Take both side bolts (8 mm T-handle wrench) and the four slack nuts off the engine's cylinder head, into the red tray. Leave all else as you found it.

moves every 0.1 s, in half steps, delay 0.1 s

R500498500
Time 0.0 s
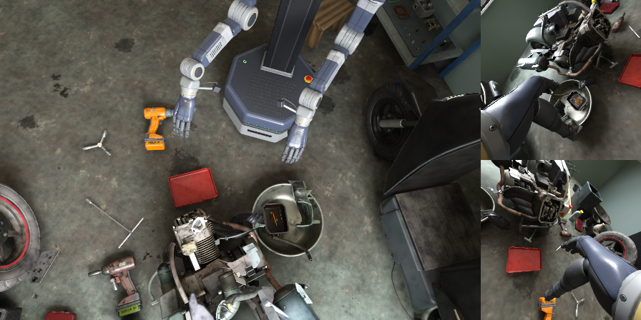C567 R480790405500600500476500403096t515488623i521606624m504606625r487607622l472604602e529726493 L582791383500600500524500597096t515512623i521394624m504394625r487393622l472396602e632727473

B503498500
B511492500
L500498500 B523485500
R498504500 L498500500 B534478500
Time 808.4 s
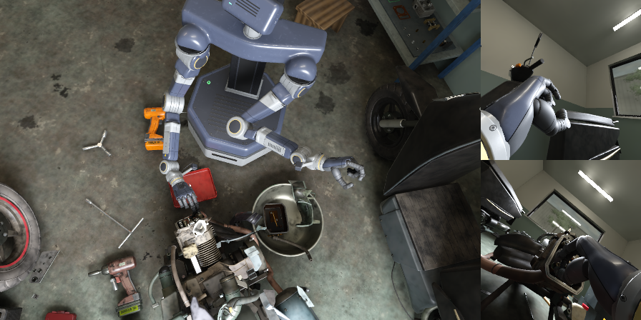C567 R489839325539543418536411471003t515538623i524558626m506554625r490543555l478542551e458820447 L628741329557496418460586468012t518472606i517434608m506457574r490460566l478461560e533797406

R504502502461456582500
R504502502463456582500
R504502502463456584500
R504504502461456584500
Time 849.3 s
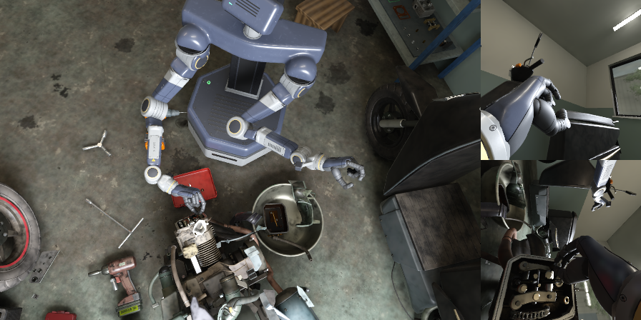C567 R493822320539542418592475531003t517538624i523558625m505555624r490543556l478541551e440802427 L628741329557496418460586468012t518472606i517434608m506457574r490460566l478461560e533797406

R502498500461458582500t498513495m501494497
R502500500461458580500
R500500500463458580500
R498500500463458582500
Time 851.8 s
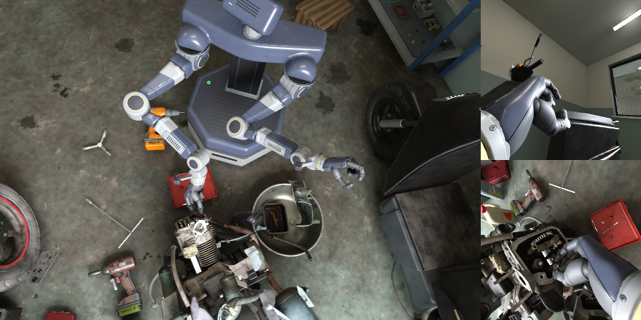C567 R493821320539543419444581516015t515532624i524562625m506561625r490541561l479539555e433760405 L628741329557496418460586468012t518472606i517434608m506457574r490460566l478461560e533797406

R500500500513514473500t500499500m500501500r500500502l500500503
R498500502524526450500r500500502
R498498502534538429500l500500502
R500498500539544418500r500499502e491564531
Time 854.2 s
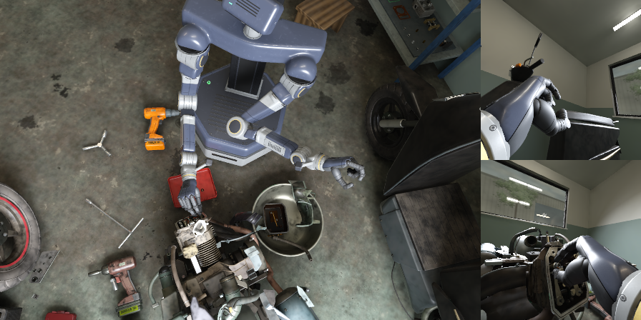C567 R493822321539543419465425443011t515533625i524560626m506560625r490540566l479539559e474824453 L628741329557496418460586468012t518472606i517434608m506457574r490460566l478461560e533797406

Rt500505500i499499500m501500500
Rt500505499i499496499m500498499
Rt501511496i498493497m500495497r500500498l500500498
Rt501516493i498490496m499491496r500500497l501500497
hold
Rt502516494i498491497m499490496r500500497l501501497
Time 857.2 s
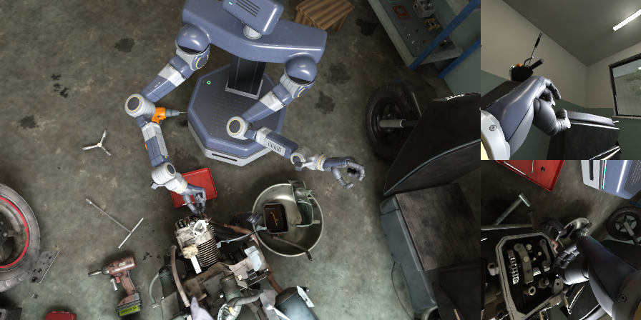C567 R493821321539543419545568558003t515538624i524557625m505555624r490543556l478542551e431779415 L628741329557496418460586468012t518472606i517434608m506457574r490460566l478461560e533797406

R500500500461458580500
R500500500461458582500
R500500500461458582500
R500500500466464571500t500510496i499495498m500496498
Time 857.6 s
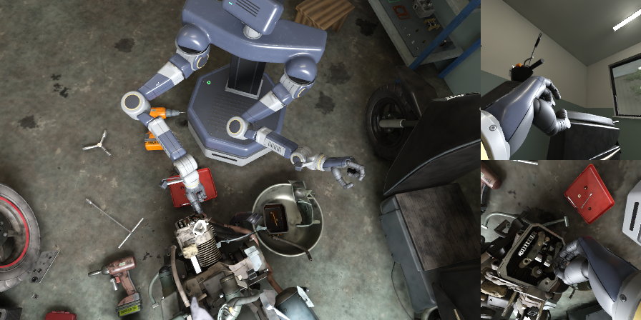C567 R493821321539543419477590537003t515538624i524556625m505555624r490543556l478542551e431765408 L628741329557496418460586468012t518472606i517434608m506457574r490460566l478461560e533797406

R498498500480480540500t500503500i500499500m500499500
Rt500499500i500501500m500501500
Rt500498500i500503500m500503500
R500498498t500497499i500504500m500504500
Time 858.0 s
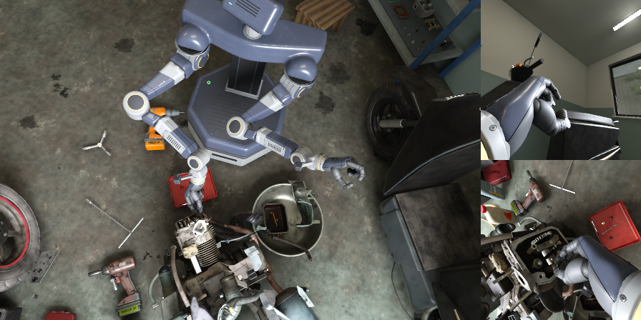C567 R493821321539543419443581516005t515536625i524557625m505555625r490543556l478542551e433759405 L628741329557496418460586468012t518472606i517434608m506457574r490460566l478461560e533797406

Rt500497500i500504500m500504500
hold
R504500502
hold
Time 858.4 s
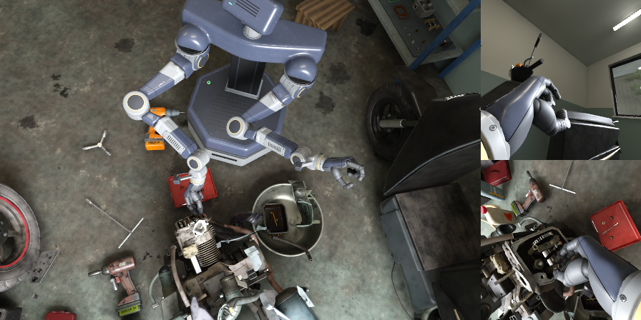C567 R493821320539543418444581516014t514532624i524561625m505560625r490543556l478542551e434759405 L628741329557496418460586468012t518472606i517434608m506457574r490460566l478461560e533797406

Ri500501500r500499502l500499501
Rm501501501r500498506l500500503
Rr500499505l500499503
Rm501501500l501498506
Rm501501500r500500502
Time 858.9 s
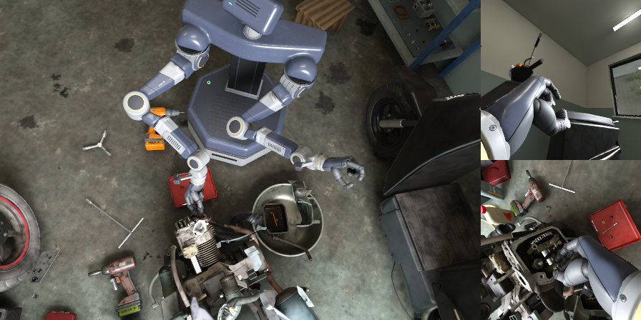C567 R493821320539543418444581516015t514532624i524562625m506561625r490541561l478541554e434760405 L628741329557496418460586468012t518472606i517434608m506457574r490460566l478461560e533797406

Rr500500502
R500500502r500500502l500500502
Rr500500502
Rt500499500
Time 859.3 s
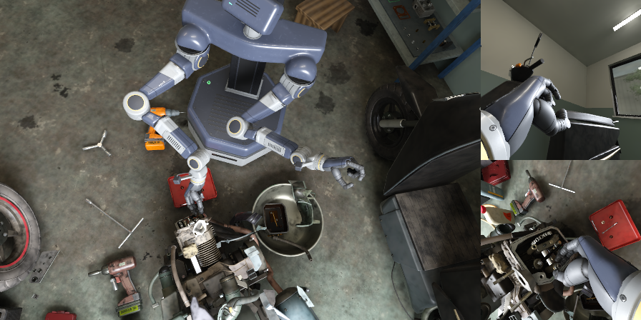C567 R493821321539543419444581516015t515532624i524562625m506562625r490541564l479539559e434760405 L628741329557496418460586468012t518472606i517434608m506457574r490460566l478461560e533797406

Rr500499501
Rr500499501
Rr500499501
R500498500508508485500
R500500500518518466500
R498500500528530443500e485542523
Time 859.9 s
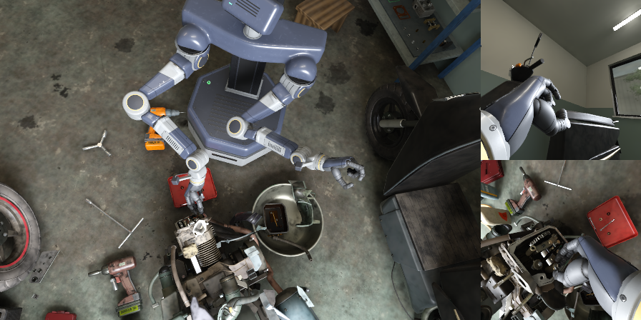C567 R493821321539543419452585522016t514531624i524562625m507562625r490540566l479539559e433760405 L628741329557496418460586468012t518472606i517434608m506457574r490460566l478461560e533797406

R500500500537540424500
R498498500540546412500
R500498500540546410500
R500498502542546410500
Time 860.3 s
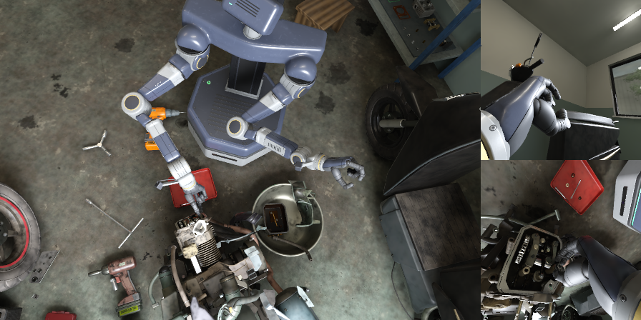C567 R493821320539543418515584552016t514531624i524562625m507562625r490540566l479539559e430771411 L628741329557496418460586468012t518472606i517434608m506457574r490460566l478461560e533797406

R500500502542546412500
R500500500542546412500
R500500500542546410500
R500500502542546410500
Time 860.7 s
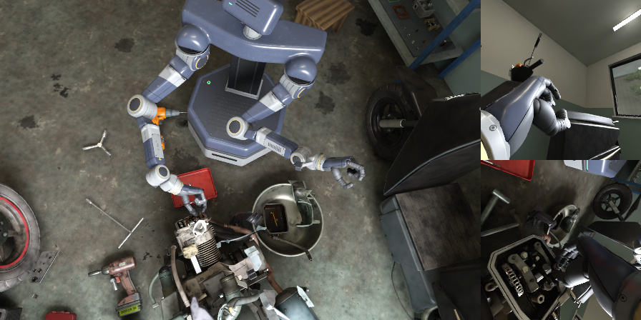C567 R493822320539543419577533554016t514531624i524562625m507562625r490540566l479539559e432786418 L628741329557496418460586468012t518472606i517434608m506457574r490460566l478461560e533797406

R502500502540546412500
R502500502540548412500
R502500502542548412500
R502500502542546412500
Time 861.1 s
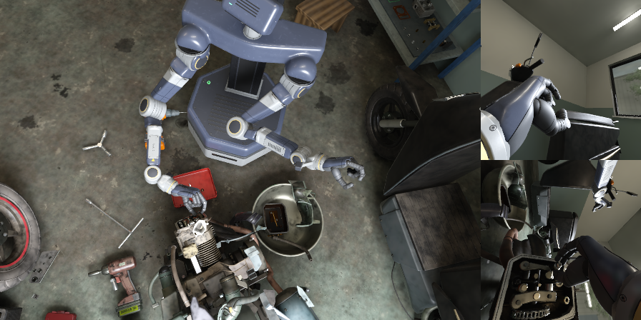C567 R493822321539543419589460521016t514531624i524562625m507562625r490540566l479539559e439802428 L628741329557496418460586468012t518472606i517434608m506457574r490460566l478461560e533797406

R502500502540546412500
R502498502540546412500
R502498500542546412500
R502498500542548412500
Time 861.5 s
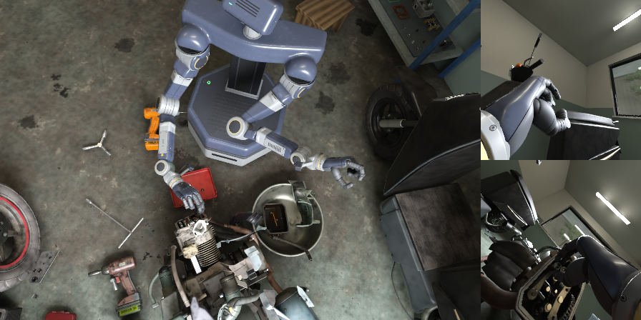C567 R493822321540543419542413475016t514531624i524562625m507562625r490540566l479539559e452816441 L628741329557496418460586468012t518472606i517434608m506457574r490460566l478461560e533797406

R504496502540548414500
R502498502534540425500
R502500502528532443500t501502500i500499500m500498500
R502500502518520466500t501506500i500495500m500495500
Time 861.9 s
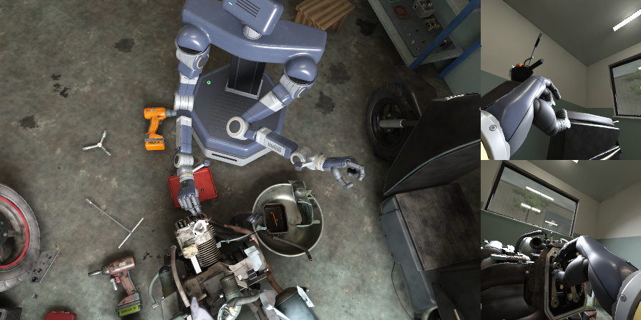C567 R493822321539543418476419446016t514531624i524562625m507562625r490540566l479539559e469824452 L628741329557496418460586468012t518472606i517434608m506457574r490460566l478461560e533797406

Rm500495500
R500496500500502498500t500505500i500500499m500499500
R502498500t500501499i500498499m500499499
Rt500508497i499495499m500496498r500500499l500500499
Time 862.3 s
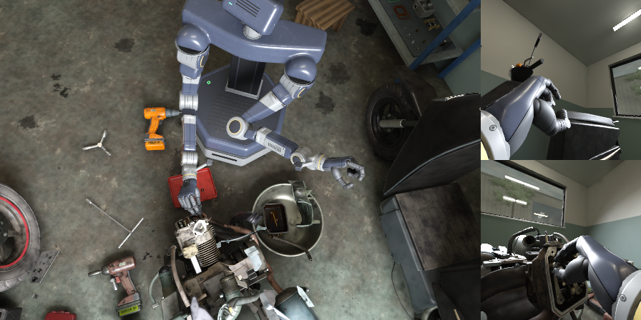C567 R493822321539543419464426444009t515535625i524560625m507559626r490540566l479539559e475825454 L628741329557496418460586468012t518472606i517434608m506457574r490460566l478461560e533797406

Rt501512496i499492498m499493497r500500497l501500497
hold
Rt502512496r500500497l501501497
Rt502513495i498494498m500495498r500500497
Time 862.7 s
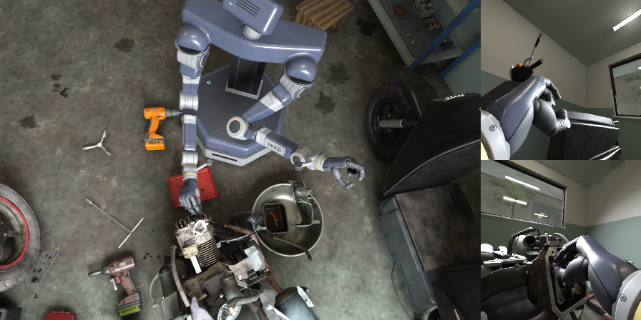C567 R493822321539543418464425444004t515537624i524557625m506556624r490540563l479539557e475825454 L628741329557496418460586468012t518472606i517434608m506457574r490460566l478461560e533797406

Rt502515495r500500497l500500498
Ri498493498m500494498r500500497l500500498
Rl500500498
Rt501515494m500494497r500501498l500501498
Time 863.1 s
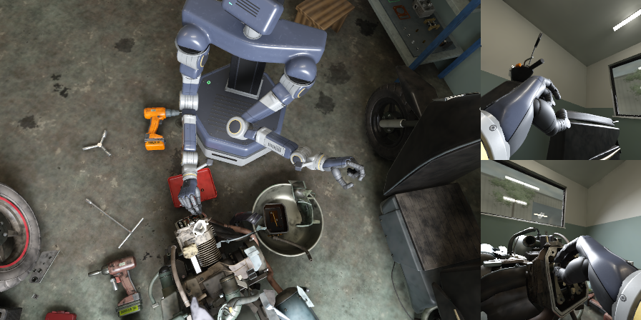C567 R493822321539543418464425444004t515537624i524557625m506556624r490540559l479540554e475825454 L628741329557496418460586468012t518472606i517434608m506457574r490460566l478461560e533797406

R500498498492492515500r500501498l500501498
R500498498482480538500
R500498500476472552500
R500498500471466561500i499494498r499501499l500501499
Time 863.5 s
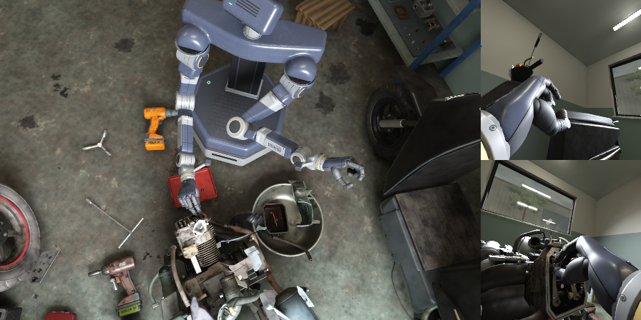C567 R493822321538543418484416448004t515537624i524557625m506555624r491541557l479541552e471824453 L628741329557496418460586468012t518472606i517434608m506457574r490460566l478461560e533797406

R500498500466460573500
R500498500461458580500
R500500500461456584500r500502499
R500500500461456584500
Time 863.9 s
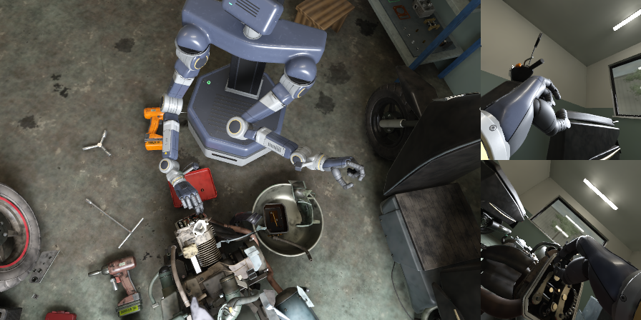C567 R493822321539542418543413476004t515537624i524557625m506555624r490542556l478542551e456819445 L628741329557496418460586468012t518472606i517434608m506457574r490460566l478461560e533797406

R500500500463456584500
R500500500463456582500
R500500500463456582500
R502500500461458582500
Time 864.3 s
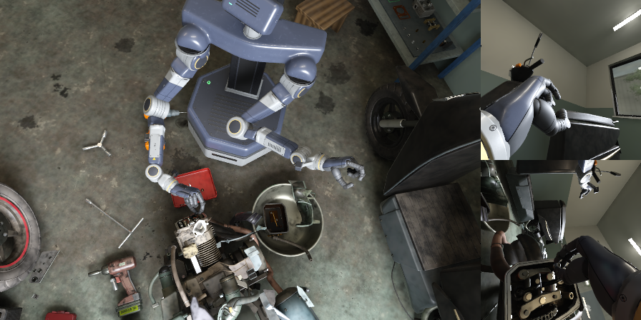C567 R493821321539543419588456519004t515538623i524557625m506556624r490543556l478542551e442807432 L628741329557496418460586468012t518472606i517434608m506457574r490460566l478461560e533797406

R502500500461458582500
R500500500463458582500
R500500500463458582500
R500502500461458582500
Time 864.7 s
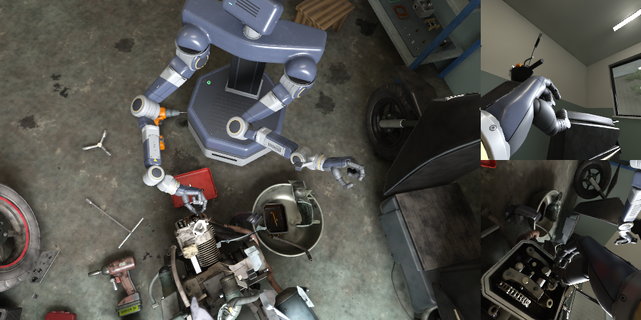C567 R493821321539543419583523552004t515538623i524557625m506556624r490543556l478542551e434792421 L628741329557496418460586468012t518472606i517434608m506457574r490460566l478461560e533797406

R500502500461456582500
R500502500461458582500e491440471
R500502500461458582500
R500502500461458582500
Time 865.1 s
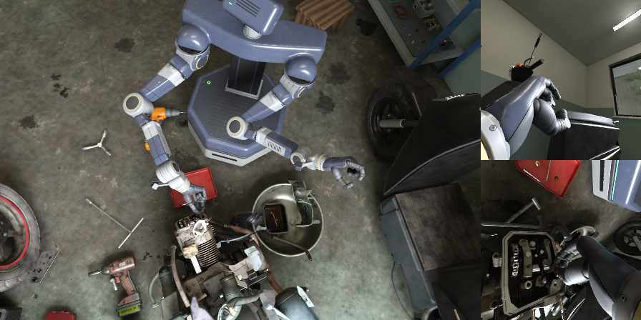C567 R493821321539543419531577556004t515538624i524557625m506556624r490543556l478542551e430778414 L628741329557496418460586468012t518472606i517434608m506457574r490460566l478461560e533797406

R498502500461458582500
R498502500461458580500
R498500500461458580500t501515495
R500500500471470559500t501507498i499497499m500497499
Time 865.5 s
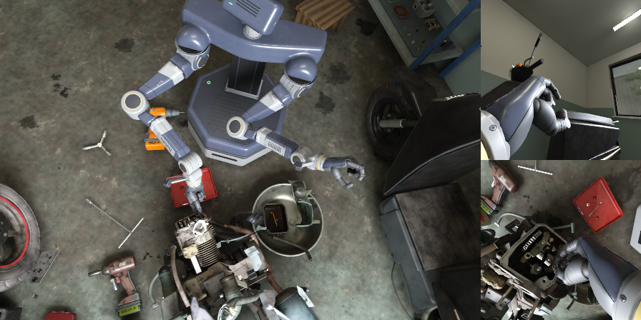C567 R493821321540543419463588529004t514537624i524556625m506555624r490543556l478542551e431764408 L628741329557496418460586468012t518472606i517434608m506457574r490460566l478461560e533797406

R498500500487488527500t501500500i500501500m500501500
R498498500495498506500t500499500i500502500m500502500
Rt500498500i500503500m500504500
Rt500498499i500503500
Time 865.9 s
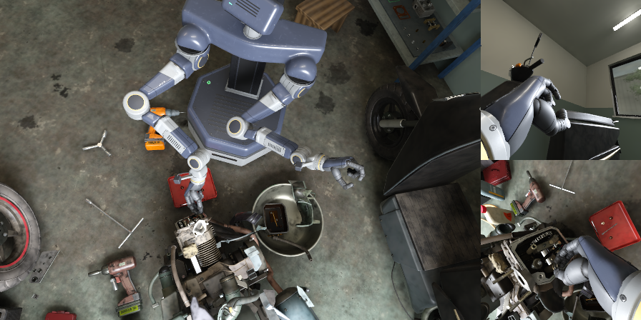C567 R493821321539543419443581516008t514535624i524557625m505557624r490543556l478542551e434759405 L628741329557496418460586468012t518472606i517434608m506457574r490460566l478461560e533797406

Rm500502500
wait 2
Rt501499501i500502500m500501500r500499502l500500502
Rm501502500r500498506l501498505
R502500500t501499501m501502501r500498504l500499503
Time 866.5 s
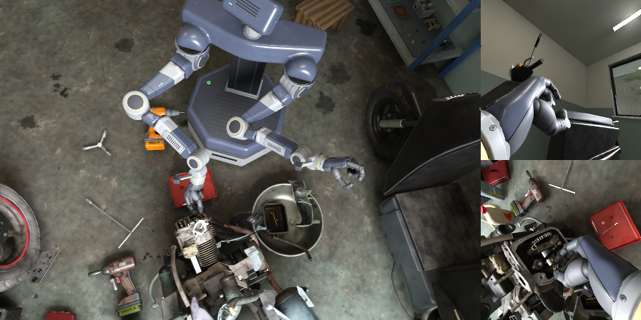C567 R493821321539543418444581516012t514533623i524560625m505560624r490543556l478542551e433759405 L628741329557496418460586468012t518472606i517434608m506457574r490460566l478461560e533797406

Ri500501501r500497504l500498505
Rr500498504
R500498502507506487500t500499500l501499503
R500498502516518468500l501500502
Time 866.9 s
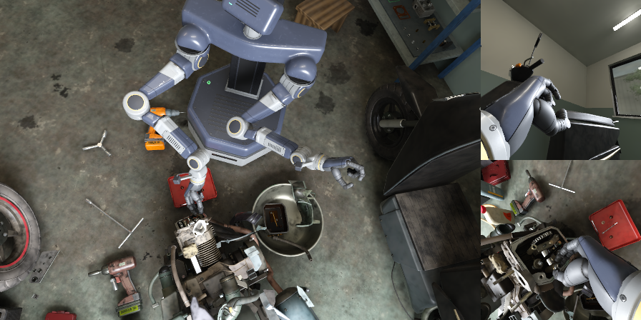C567 R493821321539543418444581516015t515532624i524562626m506562625r490539563l478539557e433759405 L628741329557496418460586468012t518472606i517434608m506457574r490460566l478461560e533797406

R498500500526530445500r500501502
R500500500536540426500
R498498500540544414500
R500498500542546410500
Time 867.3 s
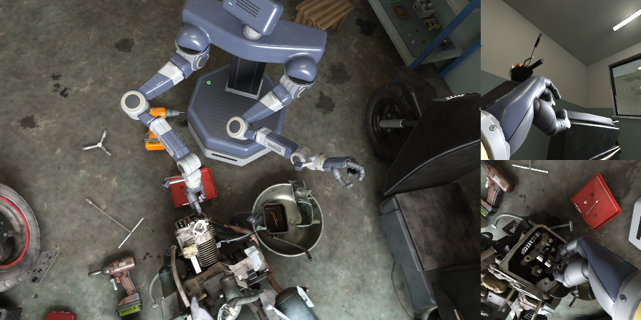C567 R493821321538544419485590541016t515531624i524562626m506562625r490540565l479539559e431766409 L628741329557496418460586468012t518472606i517434608m506457574r490460566l478461560e533797406

R500500500542546410500
R500500502542546410500
R500500502542546410500
R500500502540546412500
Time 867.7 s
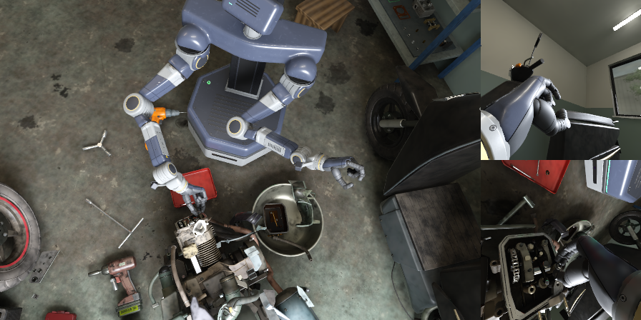C567 R493821321539543419557558558016t515531624i524562626m506562625r490540566l479539559e431781416 L628741329557496418460586468012t518472606i517434608m506457574r490460566l478461560e533797406

R502500502540546412500
R500500502542546412500
R500500500542546412500
R502500500542546412500
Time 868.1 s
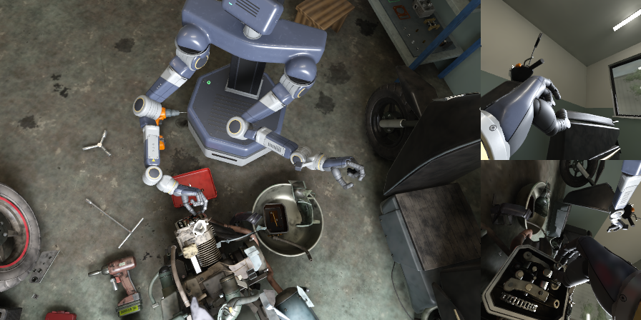C567 R492822321539543419592488538016t515531624i524562626m506562625r490540566l479539559e436797425 L628741329557496418460586468012t518472606i517434608m506457574r490460566l478461560e533797406

R502500502542548412500
R502498502540548412500
R502498502540548412500
R502500502542546412500
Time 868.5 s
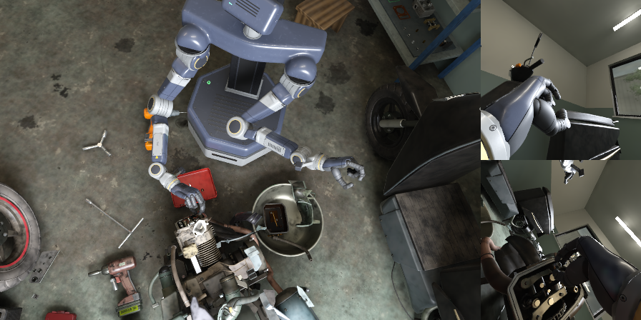C567 R493822321539543419567426493016t515531624i524562626m506562625r490540566l479539559e447812438 L628741329557496418460586468012t518472606i517434608m506457574r490460566l478461560e533797406

R502498502540546412500
R504496500540548414500
R502498500537542424500
R502500502529532439500i500498500m500499500
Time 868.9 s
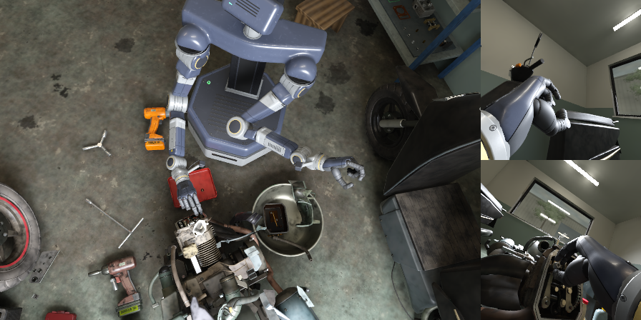C567 R493821321539543418498412453016t515531624i524562626m506562625r490540566l479539559e465822450 L628741329557496418460586468012t518472606i517434608m506457574r490460566l478461560e533797406

R502500504518520464500t500505500i500494500m500495500
R502500504507508487500i500494500
Ri500498499m500495500
R500498500t500504500m500495500
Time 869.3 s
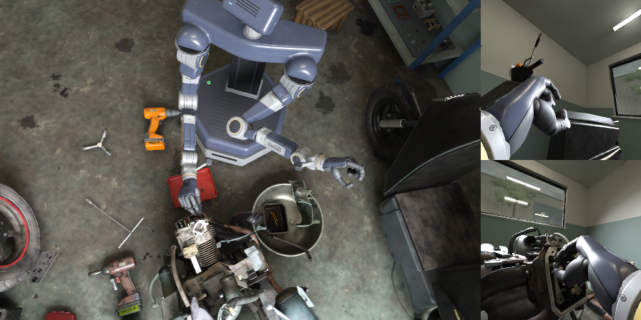C567 R493822321539543419465425443009t515535624i524559626m506558625r490540566l479539559e474824454 L628741329557496418460586468012t518472606i517434608m506457574r490460566l478461560e533797406

R502498500500500500500t500499500m500495500
Rt500499500m500494500
Rt501507498i499496499m500497498
Rt501515495i498494498m499496496r500500497l500500497
